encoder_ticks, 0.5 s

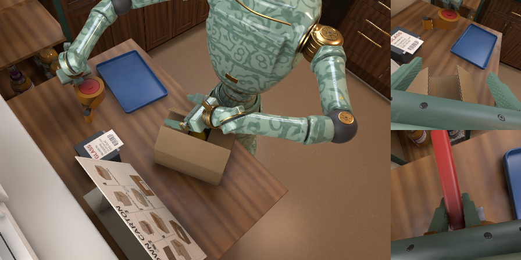R joints 85 45 -85 62 102 -118 -14, 565 -474 76, -13 -42 -90, -95 31 -1, 22. L joints 100 38 -95 101 -63 43 -57, 503 -7 241, 2 -85 -53, -100 -3 0, 110. Torso joints 292. Base. Camera 966 305 1054, -46 -24 -86, -59 80 9
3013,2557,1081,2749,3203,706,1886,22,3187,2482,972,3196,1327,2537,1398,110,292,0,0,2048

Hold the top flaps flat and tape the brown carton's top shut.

3082,2660,1006,3017,2962,607,2179,12,3187,2482,971,3197,1326,2536,1399,110,292,0,0,2048
